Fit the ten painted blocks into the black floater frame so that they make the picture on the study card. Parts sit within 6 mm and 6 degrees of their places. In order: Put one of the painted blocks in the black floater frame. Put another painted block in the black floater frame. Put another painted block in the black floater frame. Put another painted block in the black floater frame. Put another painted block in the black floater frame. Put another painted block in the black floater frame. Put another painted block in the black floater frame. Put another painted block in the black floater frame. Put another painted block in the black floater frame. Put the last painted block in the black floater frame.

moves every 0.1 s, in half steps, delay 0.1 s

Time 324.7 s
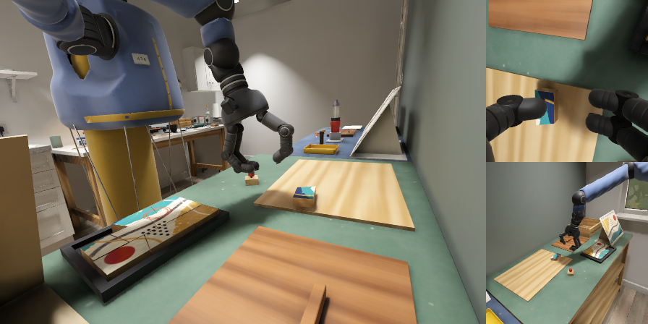C514 R513533370529594482413533537044t500466659i515533660m485533660e404411327

R585524516523494539500
R573528513518496533500
R551530512512496521500
R528524509504498510500
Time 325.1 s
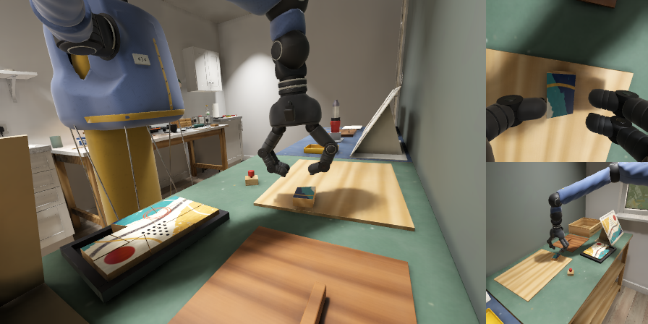C514 R531540374503600499407503537044t500466659i515533660m485533660e430415338

R510516504
hold
hold
hold
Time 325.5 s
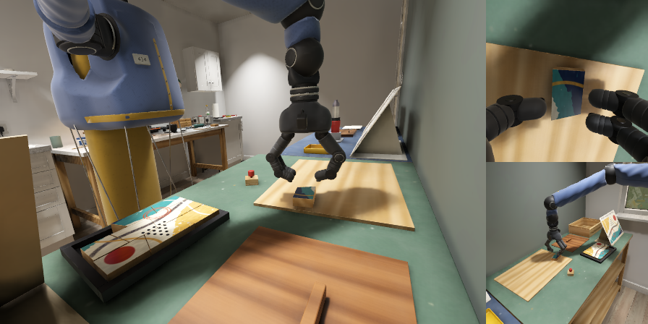C514 R533543374500600500407500536044t500466659i515533660m485533660e437417342

R500500503500500500500
R500512503
R500524503
R498530504500498500500
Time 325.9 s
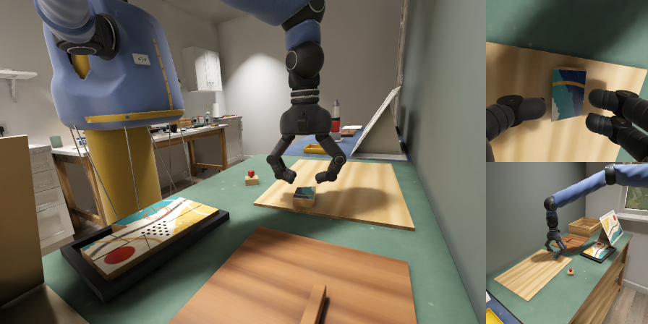C514 R533545374500600500407500536044t500466659i515533660m485533660e437418342

R498528504
R500520503
R500512503
R499504501
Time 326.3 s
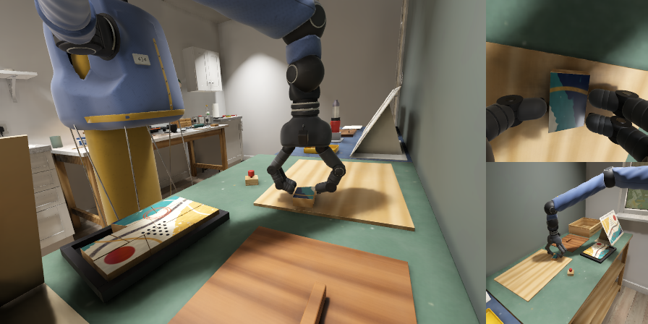C514 R533551375500600500406500535044t500466659i515533660m485533660e439422343

hold
Rt500501500i500496500m500496500
Rt500502500i500495500m500495500
Rt500503500i500495500m500495500
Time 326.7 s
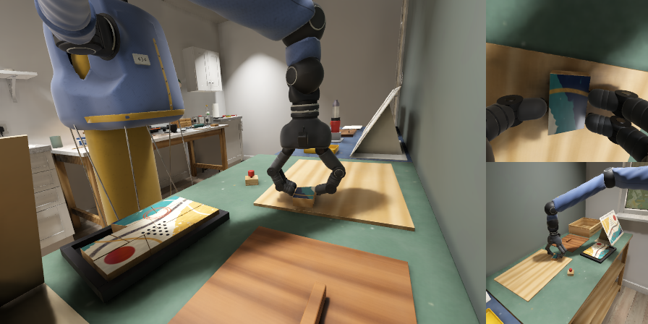C514 R533552374500600500406500535042t500466659i515531660m485531660e438422343

Rt500506500i500500501m500495500
Ri500501500m500495500
Rt500500499i500499500m500499500
Rt500502498i500497499m500497498
Rt500505497i500495498m500495497
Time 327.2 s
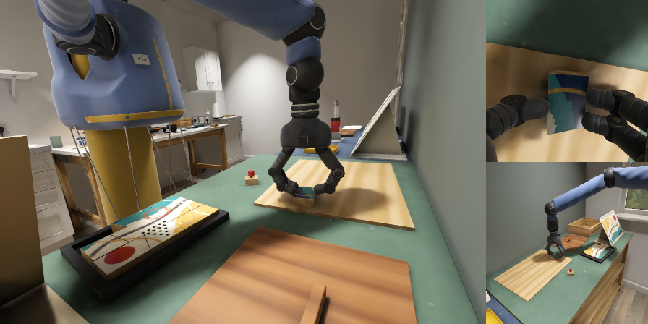C514 R533552374500600500406500535037t500469659i515529660m485528661e438422343

Ri500495498m500495498
R500490503t500507497i500494498m500494498
R500482503
R500472503
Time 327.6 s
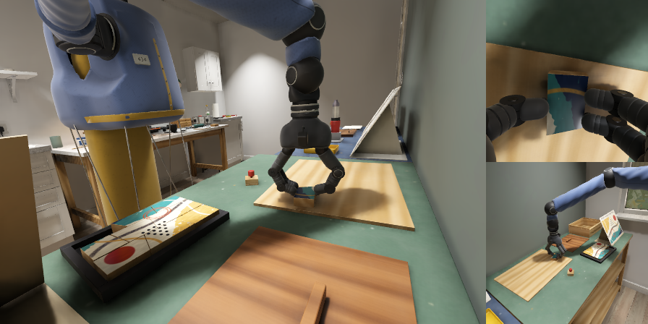C514 R533551374500600500406500535036t500469659i515528660m485528660e438422343

R499468501e501482501
R499476501
hold
hold
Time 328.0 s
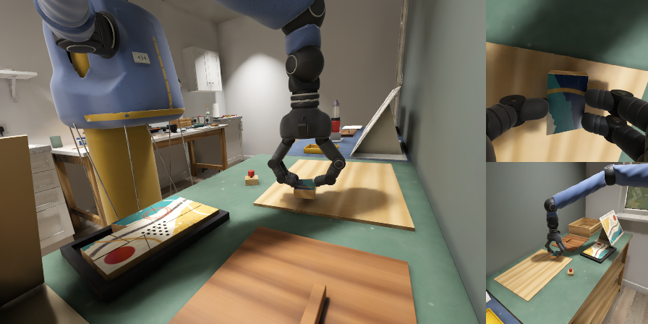C514 R533546374500600500407500535036t500469659i515528660m485528660e438418342

R500496503
hold
hold
hold
R497496503
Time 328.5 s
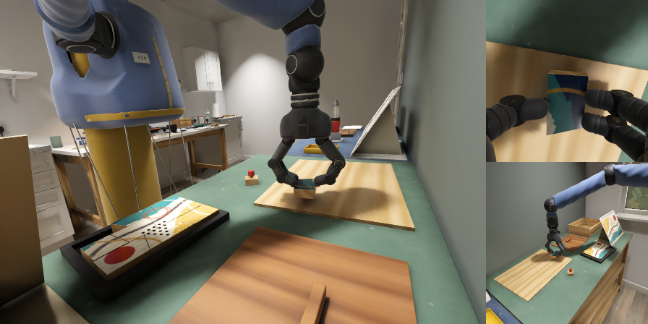C514 R533546374500600500406500535036t500469659i515528660m485528660e438418343

hold
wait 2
R490480501
R477462497499502496500
R452454488492504483500
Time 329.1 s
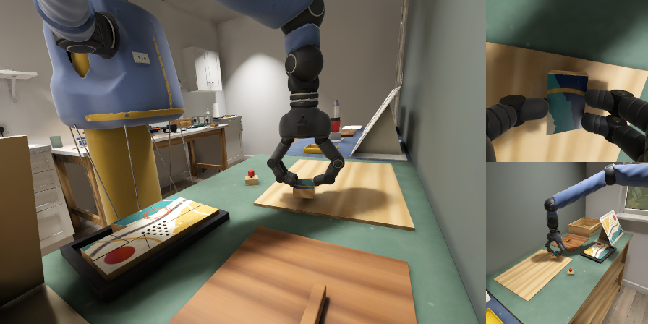C514 R532545374500600500406500535036t500469659i515528660m485528660e437418342

R425456480482504470500e388476441
R407462478477506461500e365474438
R401470478475506457500e356494442
R393476475481508468500e362504452
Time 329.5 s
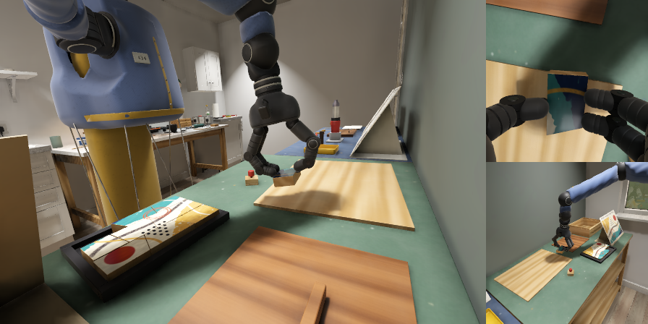C514 R519536370520597488410523537036t500469659i515528660m485528660e415412331

R389480471489508486500
R386486468494508497500
R383488465497510503500
R385492466498512507500e393508483
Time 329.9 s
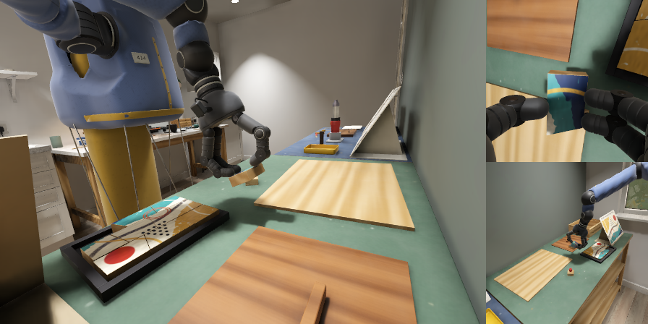C514 R495532363533591477417540539036t500469659i515528660m485528660e386413322

R383496468498512507500e396508489
R385500466498510507500e388514493
R383504465500510508500e384522497
R383508465501510510500e384522503
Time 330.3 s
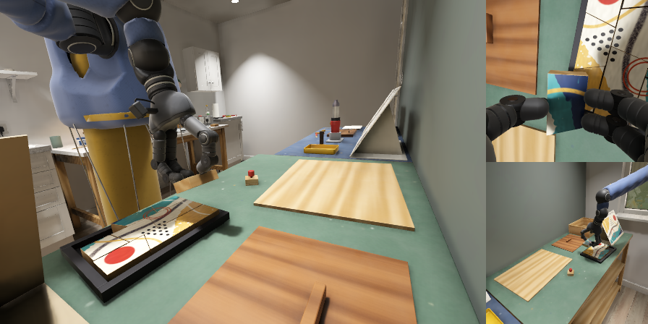C514 R469532355529592473419538545036t500469659i515528660m485528660e362415319

R385512464505510514500
R390516464519510523500
R395522462535508530500
R410528467536506529500
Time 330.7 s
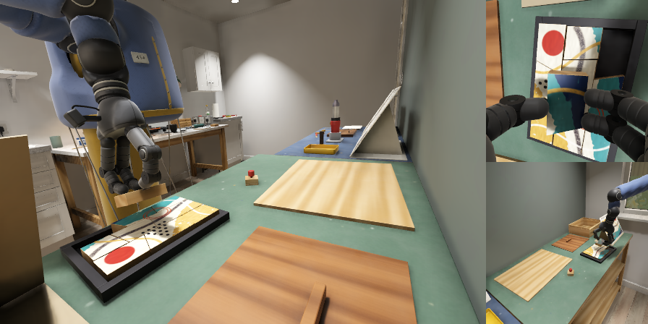C514 R444535347517596478419527553036t500469659i515528660m485528660e338420321

R428532474529506522500
R454532483519504515500
R475524491
R490512498
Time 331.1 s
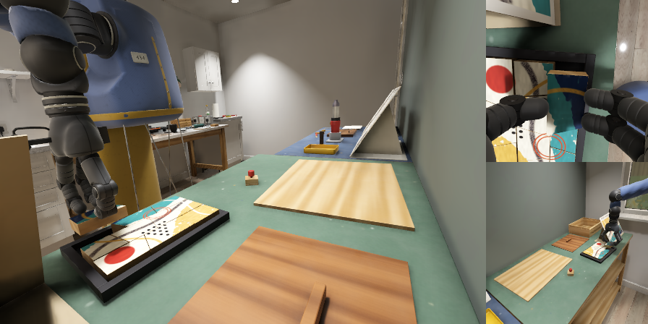C514 R428542341502600499419502559036t500469659i515528660m485528660e326423323

R496502501
hold
hold
hold
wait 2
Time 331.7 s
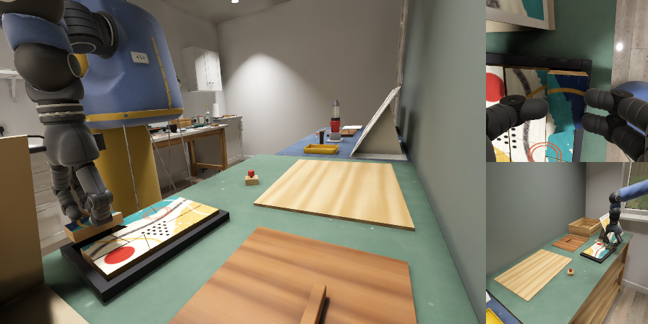C514 R427544341501600500419501559036t500469659i515528660m485528660e326424323

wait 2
R501504501501500501500e501512499
R500510500
R499512501
R500508503
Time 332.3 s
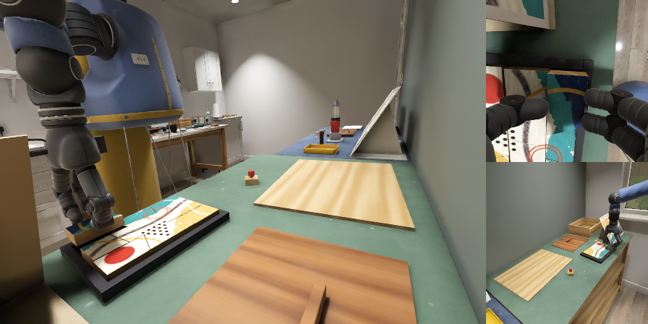C514 R427546340500600501419500559036t500469659i515528660m485528660e327426323

R504506504
R508502503
R506502503
R500502503
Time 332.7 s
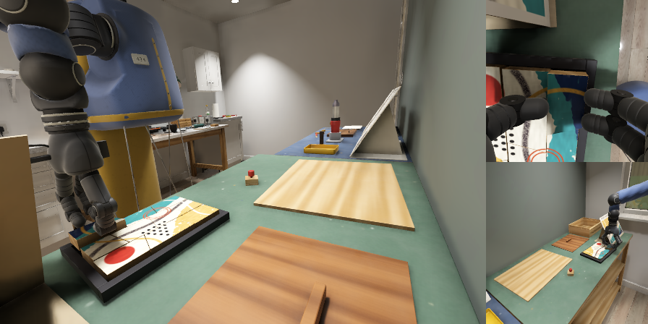C514 R428548340500600501419500559036t500469659i515528660m485528660e329425323

R497506503
R499510501
R500508503
R500504503
